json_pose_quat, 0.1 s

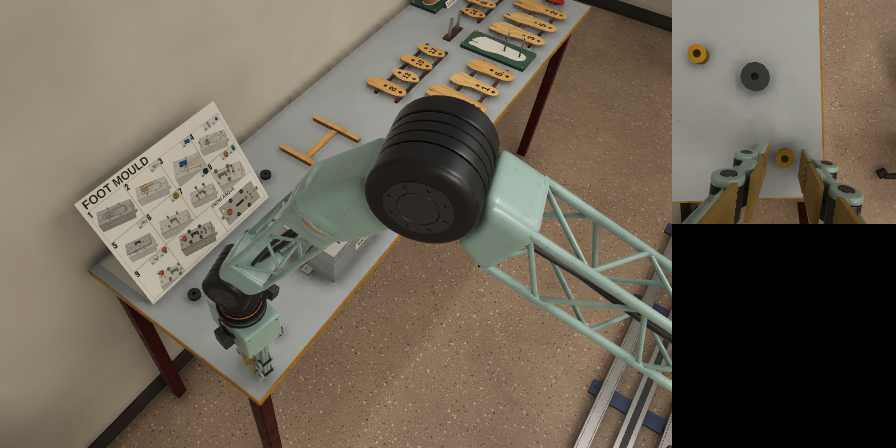R 870 222 39, 0 0 -100, -98 18 0, 35. Base. Camera 428 548 1187, 36 -50 -79, -81 -59 1
{"arm": {"position": [0.870, 0.222, 0.039], "rotation": [0.002, 0.641, -0.768, 0.000], "gripper": 0.035}, "base": [0.000, 0.000, 0.000]}

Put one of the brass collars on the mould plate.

{"arm": {"position": [0.870, 0.222, 0.030], "rotation": [0.000, 0.641, -0.768, 0.001]}}
